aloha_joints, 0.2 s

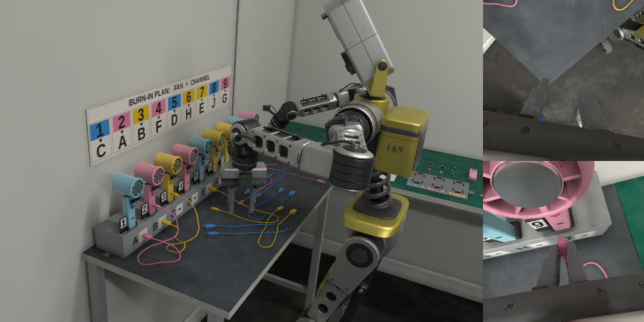R joints 69 62 -87 100 48 -50 51, 550 -306 117, 60 2 -80, 4 -100 0, 11. L joints 76 114 -74 131 96 -89 -35, 233 435 233, 0 0 -100, -80 -60 0, 42. Torso joints 460. Base. Camera -254 1376 808, 43 -82 -39, -87 -49 6
[1.331, 1.988, -1.288, 2.280, 1.683, -1.552, -0.619, 0.38, 1.196, 1.074, -1.515, 1.746, 0.845, -0.866, 0.895, 0.10, 0.460, 0.000, 0.000, 0.000]

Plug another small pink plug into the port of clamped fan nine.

[1.331, 1.988, -1.288, 2.281, 1.683, -1.552, -0.619, 0.38, 1.194, 1.077, -1.515, 1.745, 0.845, -0.863, 0.893, 0.00, 0.460, 0.000, 0.000, 0.000]
